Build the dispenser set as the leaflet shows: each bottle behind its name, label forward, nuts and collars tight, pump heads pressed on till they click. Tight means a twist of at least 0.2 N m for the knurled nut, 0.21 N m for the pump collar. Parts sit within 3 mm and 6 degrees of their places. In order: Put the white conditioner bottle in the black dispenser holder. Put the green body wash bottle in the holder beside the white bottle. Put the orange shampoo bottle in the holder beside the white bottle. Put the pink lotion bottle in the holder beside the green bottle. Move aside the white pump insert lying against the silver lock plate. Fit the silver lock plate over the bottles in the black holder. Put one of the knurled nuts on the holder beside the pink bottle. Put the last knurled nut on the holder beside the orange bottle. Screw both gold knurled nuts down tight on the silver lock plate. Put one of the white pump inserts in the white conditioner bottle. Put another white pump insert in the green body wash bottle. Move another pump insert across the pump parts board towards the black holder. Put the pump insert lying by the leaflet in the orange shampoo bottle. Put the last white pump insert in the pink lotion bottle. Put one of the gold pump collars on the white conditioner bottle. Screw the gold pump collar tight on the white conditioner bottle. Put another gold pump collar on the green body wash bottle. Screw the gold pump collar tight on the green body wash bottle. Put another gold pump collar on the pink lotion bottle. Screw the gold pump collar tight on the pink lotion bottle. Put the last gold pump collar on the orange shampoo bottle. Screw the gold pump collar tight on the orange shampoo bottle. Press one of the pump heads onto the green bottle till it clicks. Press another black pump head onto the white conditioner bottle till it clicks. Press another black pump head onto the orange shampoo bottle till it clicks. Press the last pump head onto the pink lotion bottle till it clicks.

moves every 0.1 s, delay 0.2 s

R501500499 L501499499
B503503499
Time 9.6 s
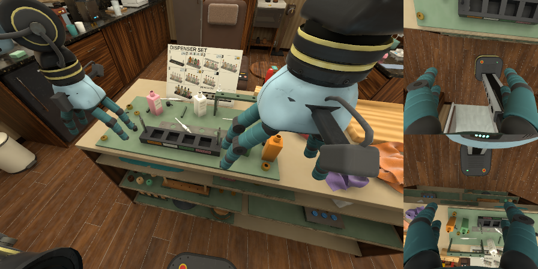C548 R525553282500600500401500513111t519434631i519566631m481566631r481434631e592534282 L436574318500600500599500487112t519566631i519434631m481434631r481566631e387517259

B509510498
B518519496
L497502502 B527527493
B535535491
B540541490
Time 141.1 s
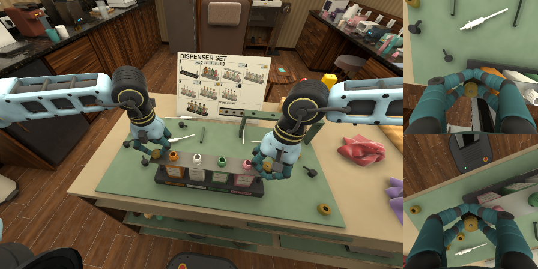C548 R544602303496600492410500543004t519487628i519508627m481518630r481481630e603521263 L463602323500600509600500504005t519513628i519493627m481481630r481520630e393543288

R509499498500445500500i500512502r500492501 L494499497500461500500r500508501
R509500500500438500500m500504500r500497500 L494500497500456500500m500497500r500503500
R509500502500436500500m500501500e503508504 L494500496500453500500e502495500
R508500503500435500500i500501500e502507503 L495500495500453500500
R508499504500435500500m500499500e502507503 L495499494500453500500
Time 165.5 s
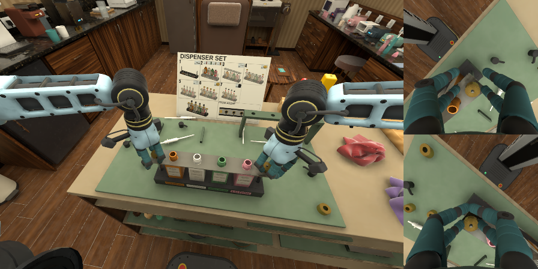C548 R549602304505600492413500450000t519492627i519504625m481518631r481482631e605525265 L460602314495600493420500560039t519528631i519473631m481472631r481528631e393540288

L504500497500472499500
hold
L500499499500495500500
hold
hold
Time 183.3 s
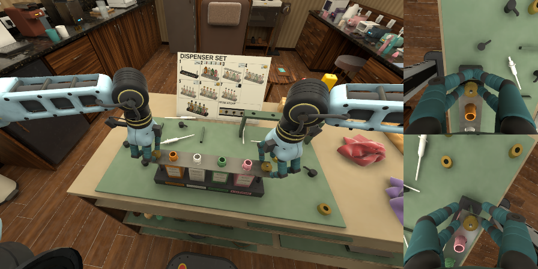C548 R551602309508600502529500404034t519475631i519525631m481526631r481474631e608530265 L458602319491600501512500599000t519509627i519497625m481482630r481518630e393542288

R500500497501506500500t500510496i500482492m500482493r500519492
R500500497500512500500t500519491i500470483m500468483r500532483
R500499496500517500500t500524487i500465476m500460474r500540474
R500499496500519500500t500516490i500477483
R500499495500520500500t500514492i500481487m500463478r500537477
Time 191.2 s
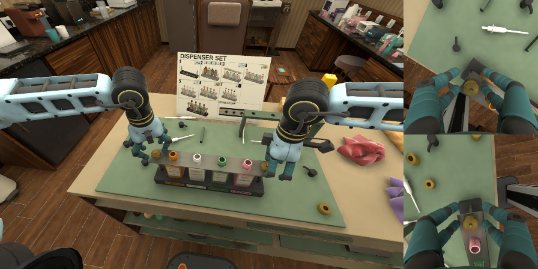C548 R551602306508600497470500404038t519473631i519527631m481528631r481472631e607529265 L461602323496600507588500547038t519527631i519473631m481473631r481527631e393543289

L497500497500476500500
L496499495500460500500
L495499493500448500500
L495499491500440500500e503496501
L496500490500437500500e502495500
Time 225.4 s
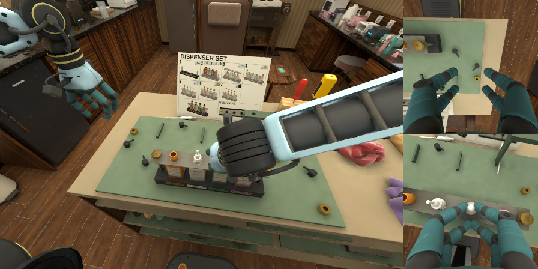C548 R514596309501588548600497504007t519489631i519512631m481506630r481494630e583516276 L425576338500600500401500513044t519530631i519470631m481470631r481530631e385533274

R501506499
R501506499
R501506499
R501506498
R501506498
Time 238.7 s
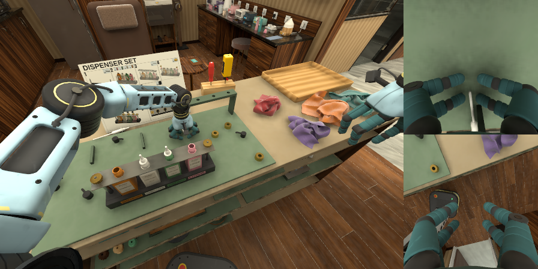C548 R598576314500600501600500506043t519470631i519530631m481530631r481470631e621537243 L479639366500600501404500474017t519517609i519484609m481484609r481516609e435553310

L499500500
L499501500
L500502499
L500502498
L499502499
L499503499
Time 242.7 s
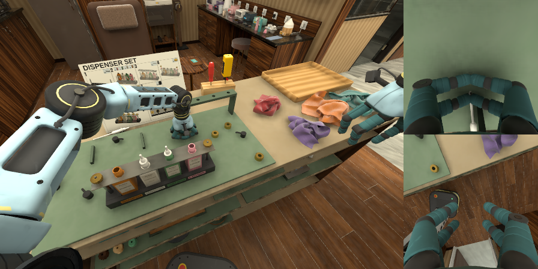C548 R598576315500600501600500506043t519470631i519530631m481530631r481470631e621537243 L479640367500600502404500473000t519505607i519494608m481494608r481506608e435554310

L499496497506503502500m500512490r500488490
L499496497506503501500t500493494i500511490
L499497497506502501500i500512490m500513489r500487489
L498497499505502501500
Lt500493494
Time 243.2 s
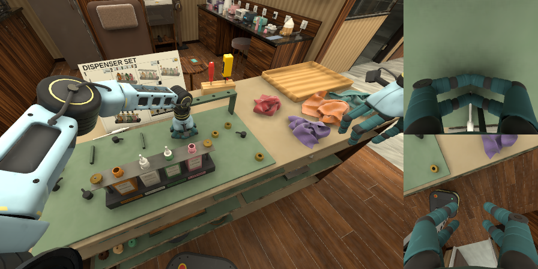C548 R598576314500600501600500506043t519470631i519530631m481530631r481470631e621537243 L479638366498600508403500476000t519505607i519494607m481494608r481506608e433551309

hold
hold
hold
L499499498
hold
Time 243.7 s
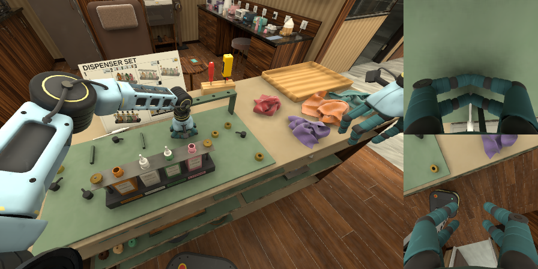C548 R598576314500600501600500506043t519470631i519530631m481530631r481470631e621537243 L479638367498599511402500478000t519505607i519495607m481494608r481506608e433550309

L499499497500501500500
L499499492500505500500
L497498486500511500500
L492497479500519500500
L487497476500525500500
L481498475500529500500e466498492
L477499478500532500500e463503490
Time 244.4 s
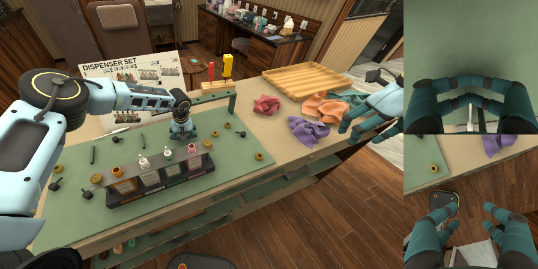C548 R598576314500600501600500506043t519470631i519530631m481530631r481470631e621537243 L477637362499599512400500493000t519505607i519495607m481494608r481506608e427547308

L474500480500533500500
L473500483499533500500
L474499487499533501500
L475499490499533501500
L475500492500533501500
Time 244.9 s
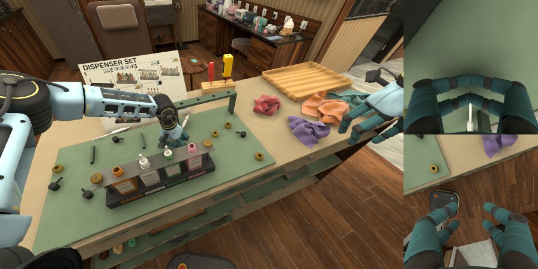C548 R598576315500600501600500506043t519470631i519530631m481530631r481470631e622537243 L468637353505599511408500539000t519505607i519495607m481494608r481506608e412547303

L474500494500532501500
L474500495499532501500
L474500497499532502500
L475500498498531502500
L477500499498528503500
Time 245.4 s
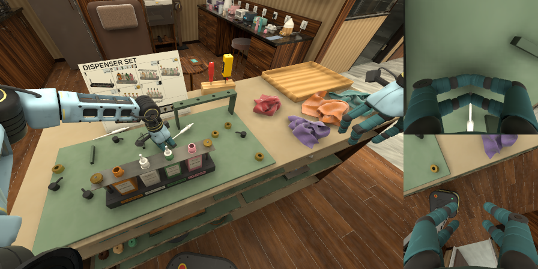C548 R598576315500600501600500506043t519470631i519530631m481530631r481470631e622537243 L457637351508599507437499577000t519505607i519495607m481494608r481506608e403549298

L482500499499522502500
L486501499499516502500
L492502499499509503500
L496503499499504504500
L499504499499501504500
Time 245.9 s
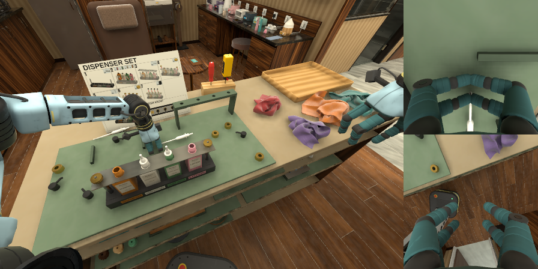C548 R598576315500600501600500506043t519470631i519530631m481530631r481470631e622537243 L449637351507600502467500594000t519505607i519495607m481494608r481506608e400550296

L499504499499500504500
L499503499
hold
hold
hold
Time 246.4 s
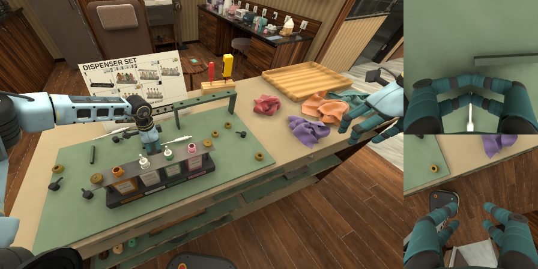C548 R598576315500600501600500506043t519470631i519530631m481530631r481470631e621537243 L448639351502600501469500595000t519505607i519495607m481494608r481506608e402550298

Lt500493495i500511491m500512490r500488490
L500499499500499500500t500499498i500505495m500506494r500494494
Lt500507501i500495500m500496499r500504499
Lt500511502i500490502m500490501r500510501
Li500490502m500489502r500511502
Lm500493502r500508502
Lr500503501
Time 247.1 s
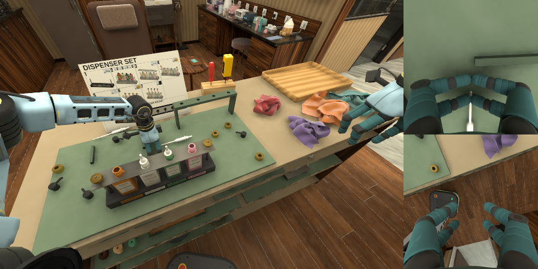C548 R598576315500600501600500506043t519470631i519530631m481530631r481470631e622537243 L449639350502600501468500595011t519514609i519487608m481487608r481513608e402550298

Lr500501500
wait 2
L492489500500499500500
L483478501
L464469504500497500500
L448468505500496500500
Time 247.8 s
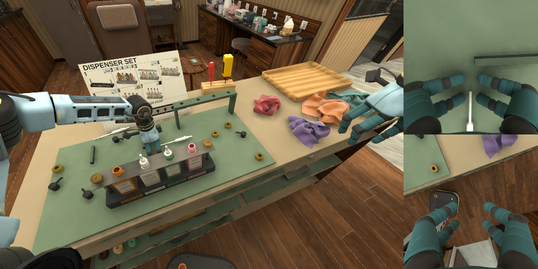C548 R598576315500600501600500506043t519470631i519530631m481530631r481470631e621537243 L447637351502600501467500595016t519516609i519484609m481484609r481516609e400549296

L434472507500494500500
L428478508499494501500
L424485509499493501500
L423492509499493501500
L422500509500493501500
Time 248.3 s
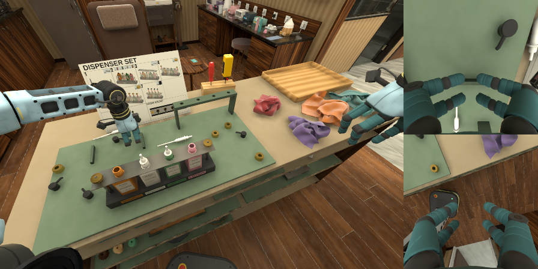C548 R598576315500600501600500506043t519470631i519530631m481530631r481470631e622537243 L421625354502600501460500592016t519516609i519484609m481484609r481516609e390548287

L423506508500493501500
L425511507500493502500
L430513507500494502500
L443512506500495502500
L457510504500496501500
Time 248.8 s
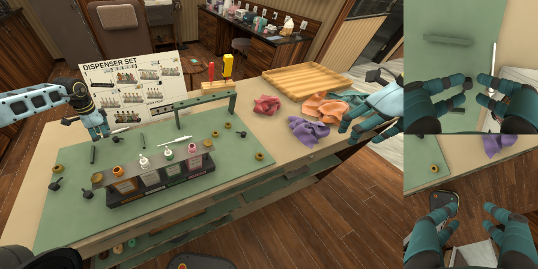C548 R598576315500600501600500506043t519470631i519530631m481530631r481470631e622537243 L392627358502600500452501588016t519516609i519484609m481484609r481516609e387552284

L475506502
L488503500
hold
hold
hold
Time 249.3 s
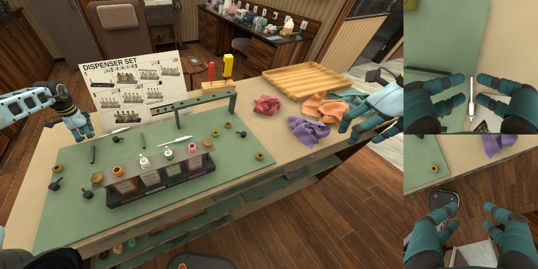C548 R598576315500600501600500506043t519470631i519530631m481530631r481470631e622537243 L377630360502600500448501586016t519516609i519484609m481484609r481516609e389555286

hold
L501509500501499501500
L501518500
L500522500
L500520499
L501513499
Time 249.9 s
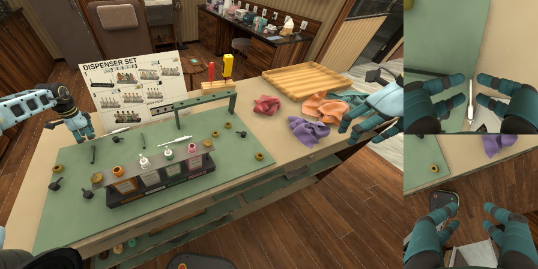C548 R598576315500600501600500506043t519470631i519530631m481530631r481470631e622537243 L377634360500600501448500585016t519516609i519484609m481484609r481516609e390557287

hold
hold
hold
hold
L500500499
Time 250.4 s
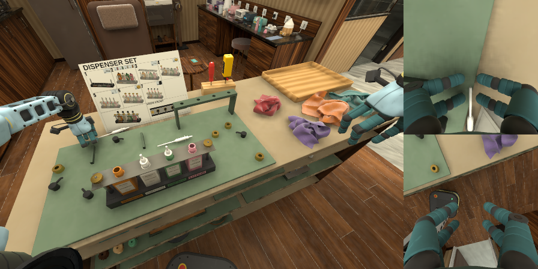C548 R598576315500600501600500506043t519470631i519530631m481530631r481470631e622537243 L377638360500600501448499585016t519516609i519484609m481484609r481516609e390558288

L500501499
L500502499
L500502499
L500502499
L500502499
L500503499
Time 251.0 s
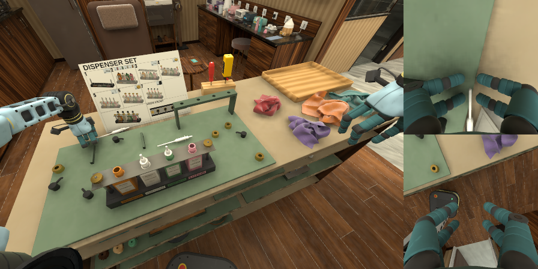C548 R598576315500600501600500506043t519470631i519530631m481530631r481470631e622537243 L377639360500600501447499585016t519516609i519484609m481484609r481516609e390559288

L500499499
L500499499
hold
Li500500501
hold
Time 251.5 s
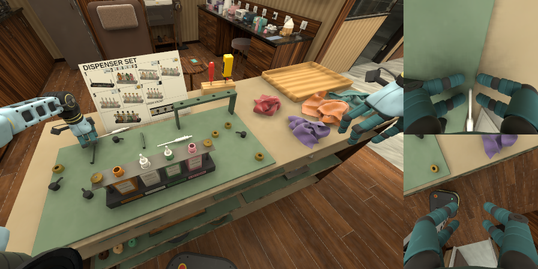C548 R598576315500600501600500506043t519470631i519530631m481530631r481470631e622537243 L377639360500600501448499585016t519516609i519484609m481484609r481516609e390559288

hold
Lt500495500i500505501m500505500r500495500
Li500505500
Lt500495500i500505500m500505500r500495500
Lt500495500i500505500m500505500r500495500
Lt500495500i500505500m500505500r500495500
Lt500495500i500505500m500505500r500495500
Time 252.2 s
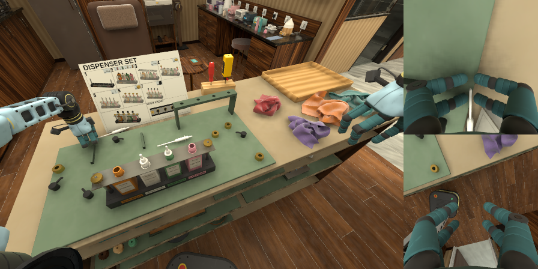C548 R598576315500600501600500506043t519470631i519530631m481530631r481470631e622537243 L377639360500600501447499585006t519511609i519489609m481489609r481511609e390559288

L501500499t500496500i500505500m500505500r500495500
Lt500498498i500503497m500503497r500497497
L500501499
Lm500502497r500498497
hold
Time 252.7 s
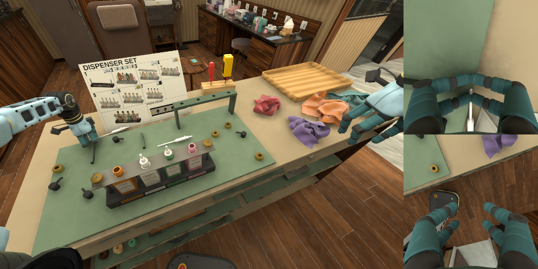C548 R598576315500600501600500506043t519470631i519530631m481530631r481470631e622537243 L377639360500600501447499585000t519506609i519493608m481494608r481506608e390559288

hold
hold
hold
L500501499
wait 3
L500497499
L500495499
L500492499i500503498r500498499
L501490498t500498499i500504498m500503499r500497499
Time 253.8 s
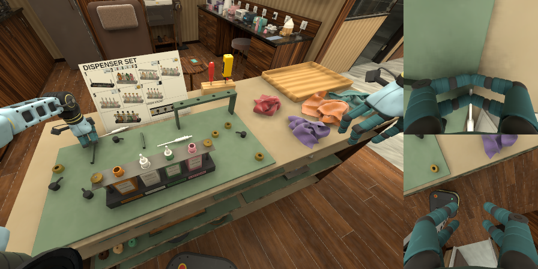C548 R598576315500600501600500506043t519470631i519530631m481530631r481470631e622537243 L377639360500600501448499585000t519506608i519493608m481494607r481506607e390559288

L501488497501501498500t500497498m500504498r500496498
L501487497502502496500i500505497m500505497r500495497
L501485498503504494500t500497498i500506497
L501485497503505494500t500496498i500506496m500506496r500494496
L501486497503505494500t500496497i500507495r500493495
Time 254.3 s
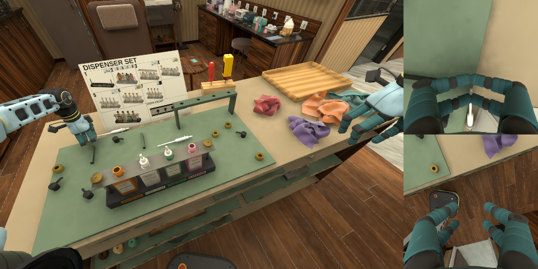C548 R598576315500600501600500506043t519470631i519530631m481530631r481470631e622537243 L378635360503600502449500586000t519506608i519494608m481494608r481506608e388557286

L501489498502504495500m500507495
L501493498t500495496i500507494m500508494r500492494
L501496499501501498500i500508494m500509494r500491494
Lt500494496i500509493m500509493r500491493
Lm500510492r500490492
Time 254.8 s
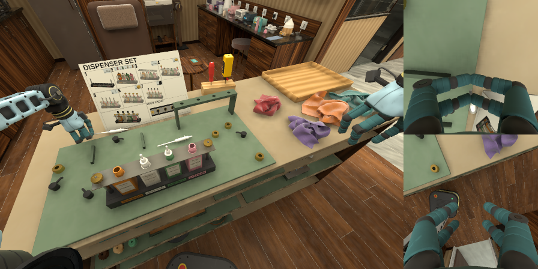C548 R598576315500600501600500506043t519470631i519530631m481530631r481470631e622537243 L378631359510599505454500589000t519505608i519494608m481494608r481506608e386556283

L500499498i500510493
Lt500493495i500510492m500511491r500489491
L500499498500499500500i500511492
Li500511491m500512490r500488490
L500499499500499500500t500493494i500512490
Lt500492494m500513489r500487489
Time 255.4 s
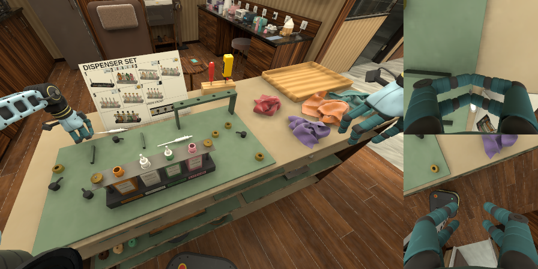C548 R598576315500600501600500506043t519470631i519530631m481530631r481470631e622537243 L378630359511599506453500589000t519505608i519495608m481494608r481506608e386556283

Li500513489m500513488
L501496499t500492493r500487488
L501493499500501500500
L500489499
L500487498
L500485499
